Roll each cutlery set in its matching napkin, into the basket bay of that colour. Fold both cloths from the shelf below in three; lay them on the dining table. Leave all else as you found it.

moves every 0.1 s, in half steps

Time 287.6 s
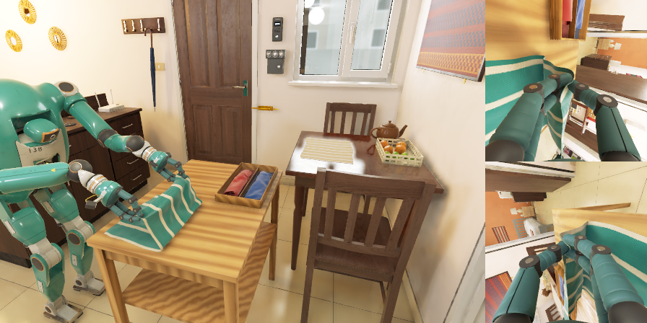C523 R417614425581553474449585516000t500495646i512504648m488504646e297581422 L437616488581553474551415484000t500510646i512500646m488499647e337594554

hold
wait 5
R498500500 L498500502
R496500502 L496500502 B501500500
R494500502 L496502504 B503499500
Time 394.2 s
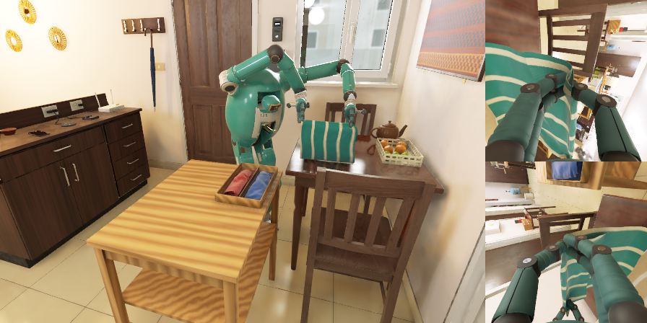C523 R580586607491553415505585552000t500493646i512504648m488507648e542502626 L642593591479553418487415449000t500509646i512496647m488497648e660523703

hold
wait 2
R500500498500502498500 L500500498
R498500496 L500500496
R497500492 L497500492
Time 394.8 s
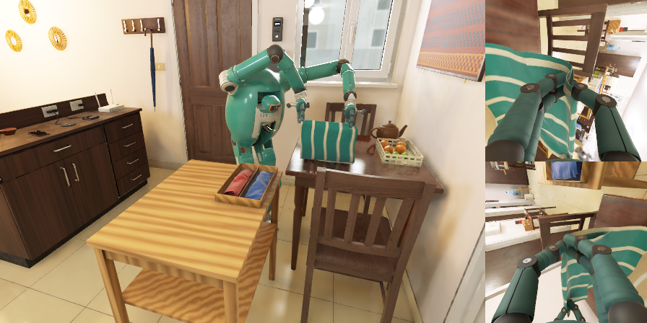C523 R580586607491553416506585552000t500493646i512504648m488507648e542502626 L642593591479553418487415449000t500509646i512496647m488497648e660523703

R497500488 L495500488
R495500486 L495502486
R495502486 L497502486
R495504484 L497502486
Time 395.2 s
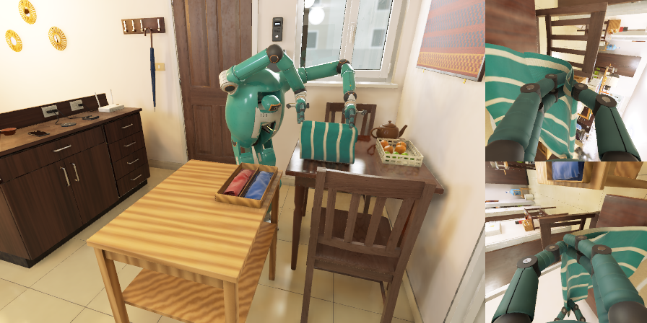C523 R579586604491553416506585552000t500493646i512504648m488507648e541502624 L641593588479553418487415449000t500509646i512496647m488497648e660524700

R495504484 L495504484
R495506484 L495506484
R495508486 L497510486
R497508488 L497510488500498498500
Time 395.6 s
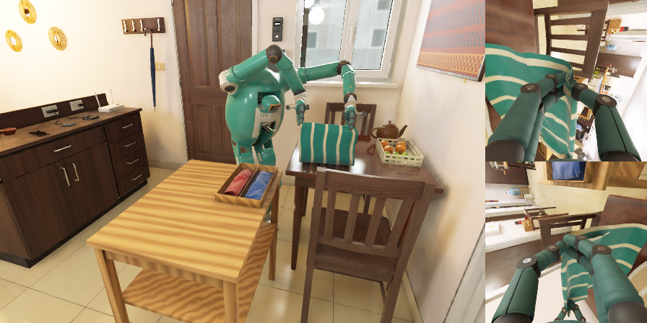C523 R578588600491553416506585552000t500493646i512504648m488507648e540503622 L640595585479553418487415449000t500509646i512496647m488497648e660525697

R497510488 L497510488
R497510490 L497510490500500500500
R497510492 L497512492
R498508496 L500508496
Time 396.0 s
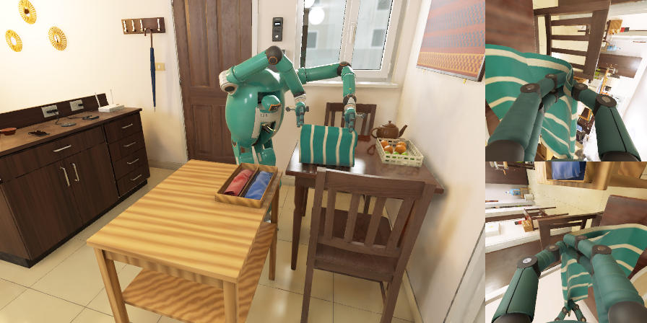C523 R578590598491553415506585552000t500493646i512504648m488507648e540504620 L639598583479553418487415449000t500509646i512496647m488497648e660527694

L500504498
R500502500
hold
hold
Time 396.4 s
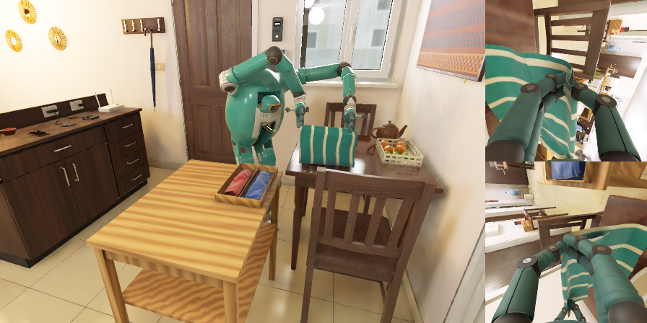C523 R578590598491553416506585552000t500493646i512504648m488507648e540504620 L639598583479553418487415449000t500509646i512496647m488497648e660528694

hold
hold
hold
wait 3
L500500498
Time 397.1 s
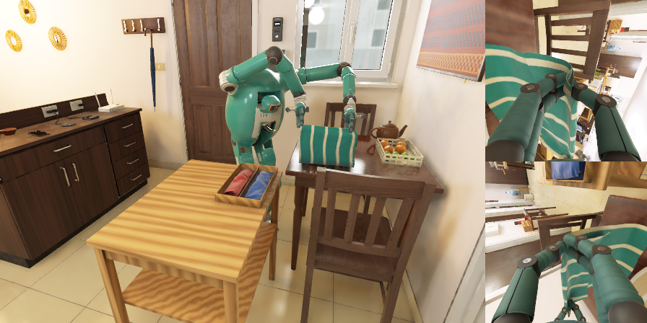C523 R578590598491553416506585552000t500493646i512504648m488507648e540504620 L639598583479553418487415449000t500509646i512496647m488497648e660528694

R500502498500502502500 L500502496
R498504496 L500506496
R498510494 L499510492
R497514490502502500500 L497514488500502500500
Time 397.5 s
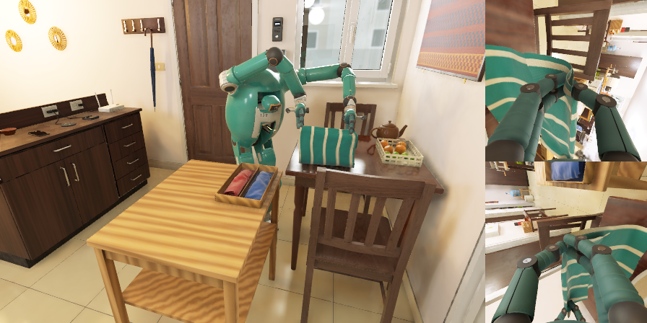C523 R578591597490553416506585552000t500493646i512504648m488507648e541505620 L639599582479553418487415449000t500509646i512496647m488497648e660529693

R495518486 L495518484
R495520486500502500500e504512498 L497520484
R495520486500502500500e506514500 L497522484
R497518486500502500500e504514496 L497520482500502500500
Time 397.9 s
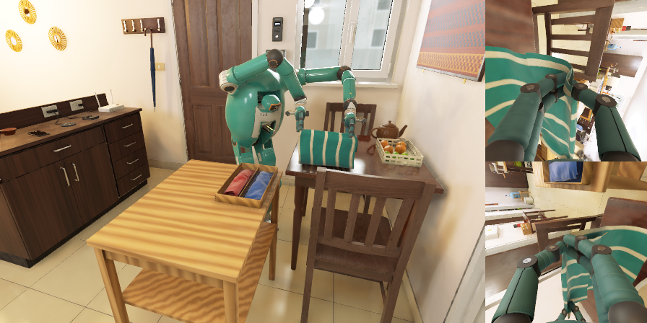C523 R576596594488553416507585553000t500493646i512504648m488507648e541508619 L638604578478553418486415449000t500509646i512496647m488497648e659533690

R495524486500502500500e503516492 L495526484
R495520486500502500500 L497518482
R495520486500502500500 L497522484
R495518486 L497520484
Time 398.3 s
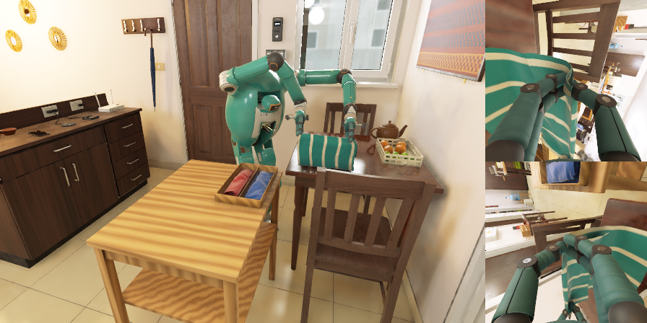C523 R576601591487553416508585553000t500493646i512504648m488507648e542511617 L637609574478553418486415449000t500509646i512496647m488497648e658537685

R495522488500502500500 L495522482500502500500
R495522488 L495522484
R497520486 L495522484
R497520488 L497522484
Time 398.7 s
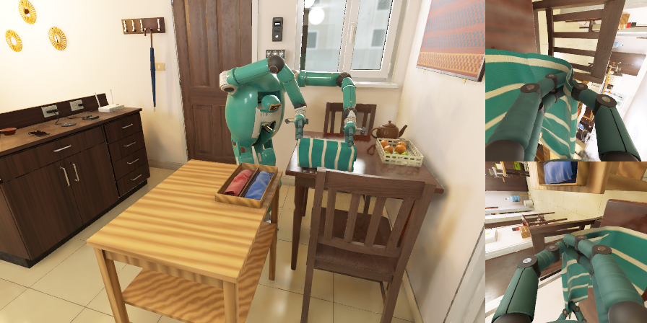C523 R575605588486553417508585553000t500493646i512504648m488507648e542515615 L635614570477553419485415449000t500509646i512496647m488497648e657542682

R495522488 L497522484500502500500
R495522486500502500500 L497522486
R495524488 L497524486
R497522488 L497524486
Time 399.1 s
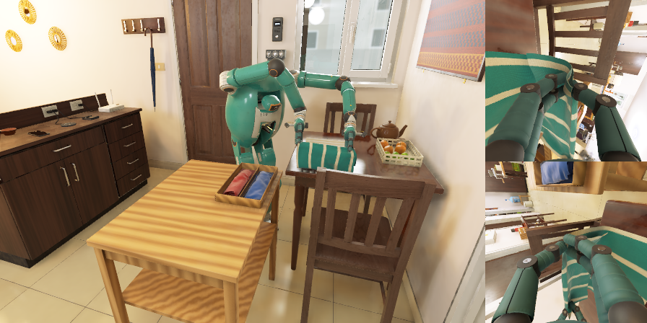C523 R574611585485553417509585553000t500493646i512504648m488507648e542519614 L635619567476553419485415449000t500509646i512496647m488497648e656547678

R497524488500502500500 L497526488
R497524488 L499526488
R497522492 L499524490
R498518494500502500500 L498520494
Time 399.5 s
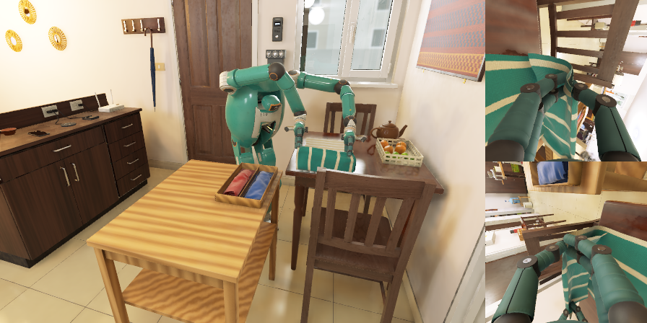C523 R573616583484553417509585553000t500493646i512504648m488507648e543523612 L634625565476553419485415449000t500509646i512496647m488497648e654553676

R498512494 L500514496
R498508496 L500508496
L500504498
hold
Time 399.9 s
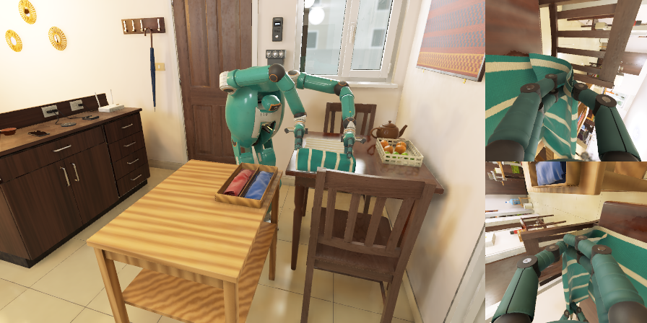C523 R573617582484553417510585552000t500493646i512504648m488507648e543525612 L634626565476553419485415449000t500509646i512496647m488497648e653555675

R500500502 L502500500
hold
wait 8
R500500502
R502502504500500498500 L502500504
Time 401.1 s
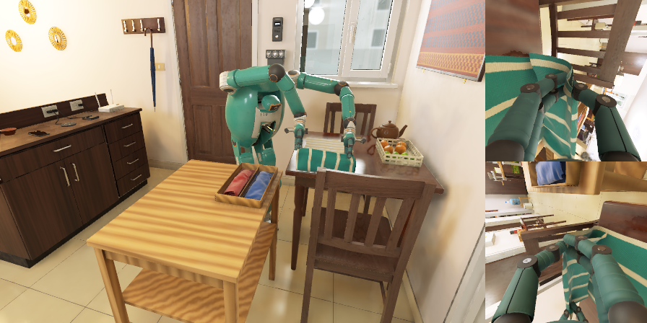C523 R573617582484553417509585552000t500493646i512504648m488507648e543525612 L634626564476553419485415449000t500509646i512496647m488497648e653555675

R503504508e507500509 L504500506
R503504510 L504502506
R505502510 L505502508
R503504510 L505502508
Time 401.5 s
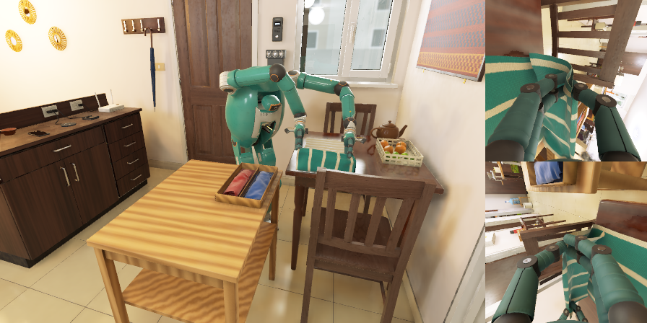C523 R574618584485553417510585552000t500493646i512504648m488507648e544526614 L635626566476553419485415449000t500509646i512496647m488497648e654555676

R503504510 L504500506
R503506510 L504502506500502500500
R505506510 L505502508
R505504510 L505502508
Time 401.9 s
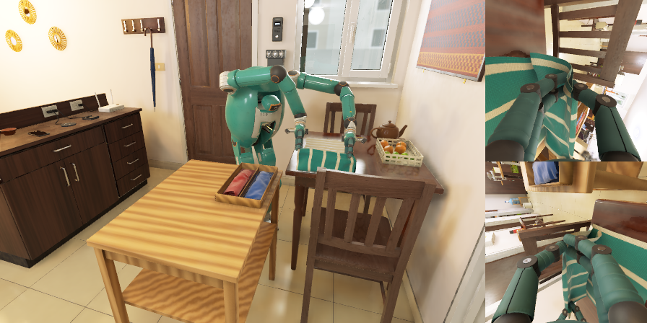C523 R575619586485553417510585552000t500493646i512504648m488507648e545527615 L636627567475553419484415449000t500509646i512496647m488497648e654555678

R503504510 L504500506
R503506510 L504502506
R503506508 L504502506
R505504508 L504502506
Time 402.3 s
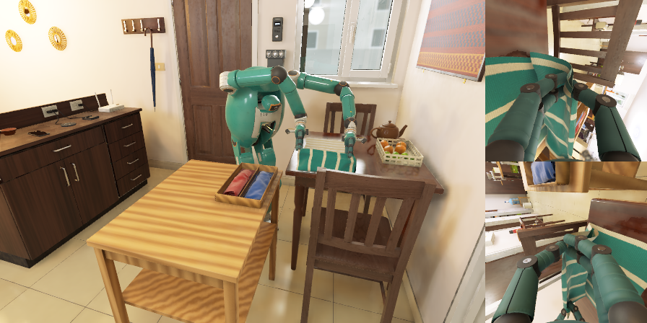C523 R576620588485553417510585552000t500493646i512504648m488507648e546528616 L636627569475553419484415449000t500509646i512496647m488497648e655555679

R505504510 L504504506
R503506510 L507504508
R503506508500498500500 L507504508498502500500
R505506508 L504502506
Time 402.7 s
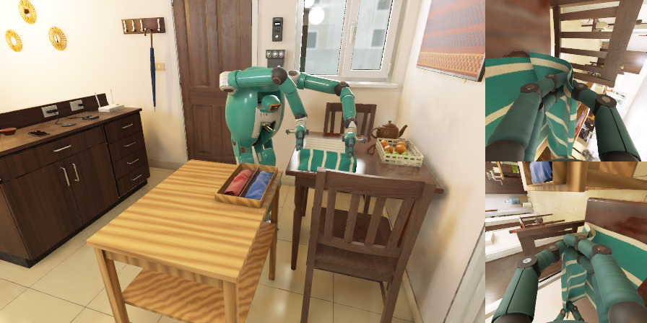C523 R577621590485553417510585552000t500493646i512504648m488507648e547530617 L637628570475553419484415450000t500509646i512496647m488497648e656557681

R505508510 L504502506500500500500
R503506510 L504504506
R503506508 L504504506
R505506508 L504504506
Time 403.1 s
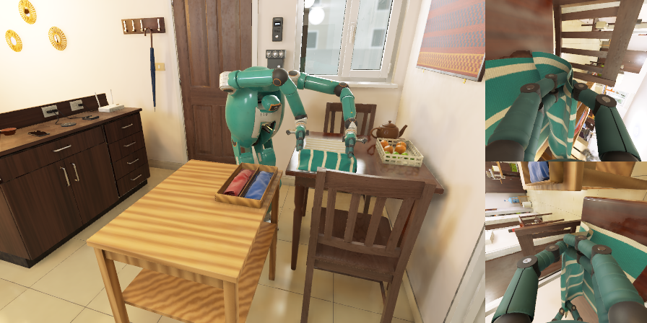C523 R578623592485553417510585552000t500493646i512504648m488507648e548531618 L638629572475553419484415450000t500509646i512496647m488497648e656557682

R505508508 L504504506
R503508508 L504504506
R503508508 L504504504500502500500
R503508508 L504504504
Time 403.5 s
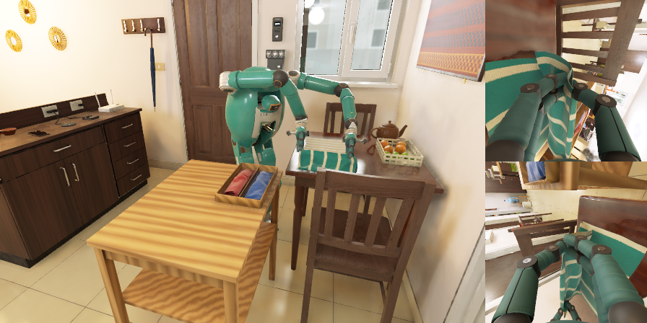C523 R579624594485553417510585552000t500493646i512504648m488507648e549533619 L639629573474553419484415450000t500509646i512496647m488497648e656558683

R503508508 L504506506
R503508508 L506506506
R503508508 L504506506
R502508506 L504506506
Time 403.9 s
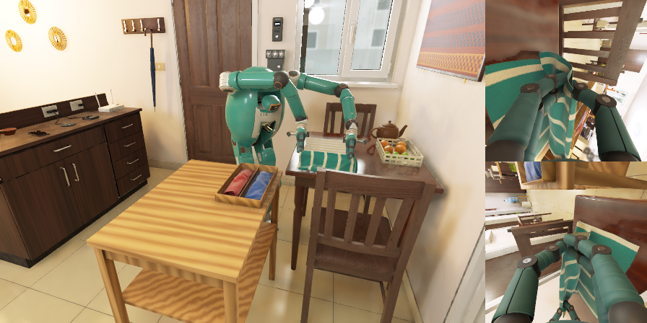C523 R579626596485553417510585552000t500493646i512504648m488507648e550535620 L640631574474553419483415450000t500509646i512496647m488497648e657559684

R502508506 L504506506
R502508506 L504506504
R503508508 L504506504
R503508508 L504506504
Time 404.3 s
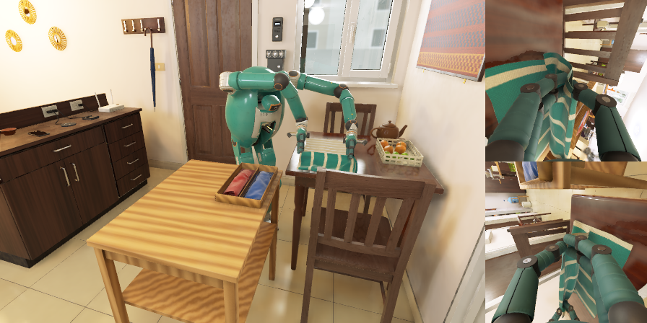C523 R580628597485553417510585552000t500493646i512504648m488507648e550537621 L641632575474553419484415450000t500509646i512496647m488497648e657560685

R503508508 L504504504500502500500
R502508506 L504504506
R502508506e498518496 L504506506
R502510506e496520494 L504508504
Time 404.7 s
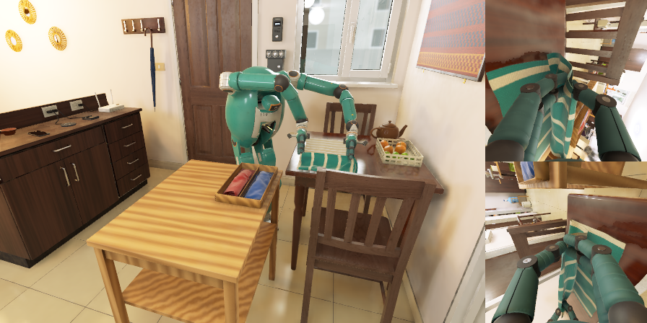C523 R581630598485553417510585552000t500493646i512504648m488507648e551540622 L641633577473553420483415450000t500509646i512496647m488497648e657561686

R502510506e498518496 L502508504
R502510506 L502508504
R501510508 L504506506
R503508508 L504504504
